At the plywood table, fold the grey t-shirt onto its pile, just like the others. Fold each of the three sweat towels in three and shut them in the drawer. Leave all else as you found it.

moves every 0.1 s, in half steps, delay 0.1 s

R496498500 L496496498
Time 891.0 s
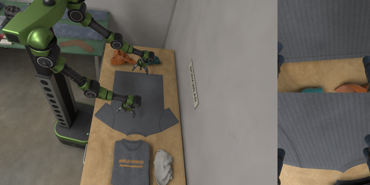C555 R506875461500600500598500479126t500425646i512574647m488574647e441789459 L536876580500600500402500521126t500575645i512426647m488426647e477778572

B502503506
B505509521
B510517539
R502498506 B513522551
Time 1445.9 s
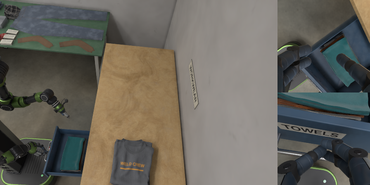C555 R349913386564577499518484403000t500496644i512504647m488506646e263835310 L387865445524597500573482434041t500530646i512472647m488472647e281847456

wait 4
L502500500
hold
hold
hold
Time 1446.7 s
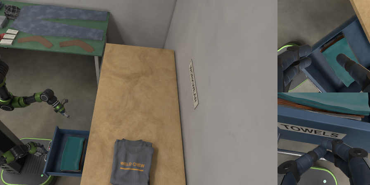C555 R349914386564577499518484403000t500496644i512504647m488506646e263835310 L388865445524597500573482434041t500530646i512472647m488472647e282847456

hold
R502500500
R504500501500500498500
R508500501
R514500500
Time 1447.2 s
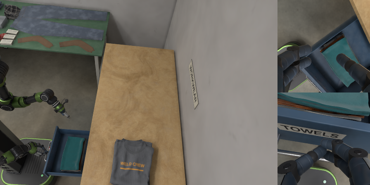C555 R350914386564576499518484403000t500496644i512504647m488506646e263836310 L388865445524597500573482434041t500530646i512472647m488472647e282847456

R520500501500500498500
R526500499499500496500
R532500500
R540498499499500494500
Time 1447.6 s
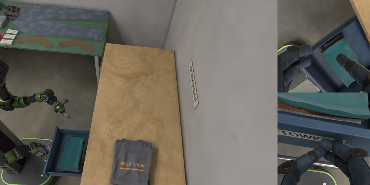C555 R353914386565576499517483403000t500496644i512503646m488506646e262836313 L388865445524597500573482434041t500530646i512472647m488472647e282847456

R548498500501500494500
R555498499501500492500
R559498500501500492500
R563498498499500490500
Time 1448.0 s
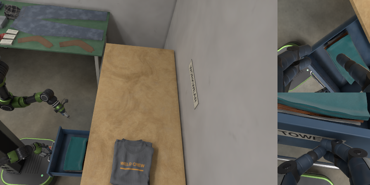C555 R360914385568574499517483403000t500496644i512503646m488505646e262838319 L388865445524597500573482434041t500530646i512472647m488472647e282847456

R565498498499500490500
R567498499499500490500i500500499
R567498499499500492500
R567500499499500492500
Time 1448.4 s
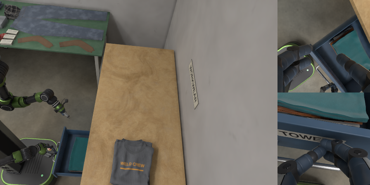C555 R370914385571570499516482403000t500496644i512503646m488505646e264841326 L388865445524597500573482434041t500530646i512472647m488472647e282847456

R565500498499500492500t500501499
R565500498501502490500i500500501
R565498498501502490500
R565498498501500492500
